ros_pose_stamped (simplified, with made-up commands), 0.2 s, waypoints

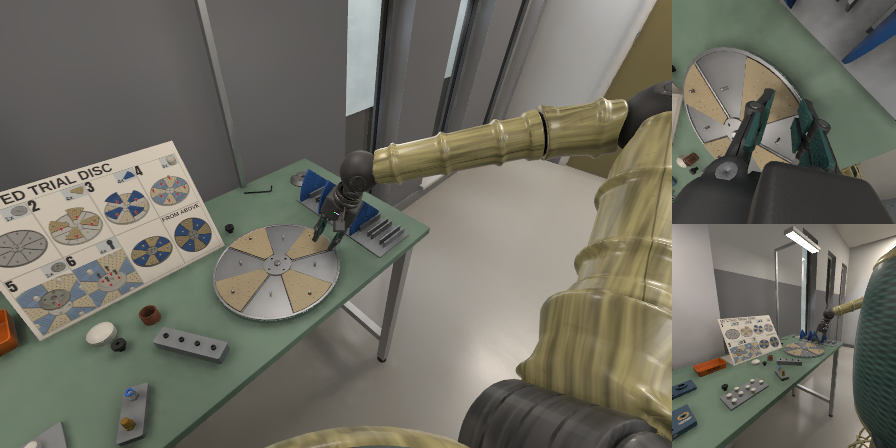R 645 -332 55, 28 20 -94, -77 -54 -35, 34. Base. Head -31 41. Camera 123 -45 612, 65 -39 -65, -52 -86 0
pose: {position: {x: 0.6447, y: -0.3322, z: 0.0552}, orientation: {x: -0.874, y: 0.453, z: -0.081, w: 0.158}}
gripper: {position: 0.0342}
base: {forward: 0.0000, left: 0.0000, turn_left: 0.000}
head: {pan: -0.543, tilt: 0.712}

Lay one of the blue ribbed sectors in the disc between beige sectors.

pose: {position: {x: 0.6481, y: -0.3353, z: 0.0881}, orientation: {x: -0.877, y: 0.448, z: -0.079, w: 0.154}}
gripper: {position: 0.0280}
base: {forward: 0.0004, left: 0.0000, turn_left: 0.000}
